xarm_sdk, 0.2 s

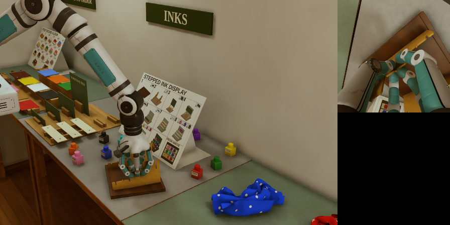R 438 -444 934, 4 -4 -100, 43 90 -2, 2, tips 0 -8 146, 20 -10 147, 7 7 146, -5 7 146, -20 -6 147. Base. Camera -112 -1412 1617, 53 75 -38, 82 -57 0
arm.set_servo_cartesian([438.1, -444.0, 934.4, -178.7, 2.9, 154.3])
arm.set_gripper_position(10)
arm.move_thumb(0.0, -8.5, 146.2)
arm.move_index(20.2, -9.9, 147.1)
arm.move_middle(7.2, 6.8, 146.2)
arm.move_ring(-4.6, 7.0, 145.8)
arm.move_little(-19.7, -5.8, 146.8)
base.move(0.0, 0.0, 0.0)

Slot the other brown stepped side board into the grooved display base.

arm.set_servo_cartesian([437.3, -442.1, 932.1, -178.7, 2.1, 154.3])
arm.set_gripper_position(0)
arm.move_thumb(0.0, -6.4, 144.7)
arm.move_index(18.3, -5.7, 145.9)
arm.move_middle(1.2, 2.1, 142.8)
arm.move_ring(4.1, -3.1, 137.5)
arm.move_little(-19.9, 1.4, 145.6)
base.move(0.0, 0.1, 0.0)
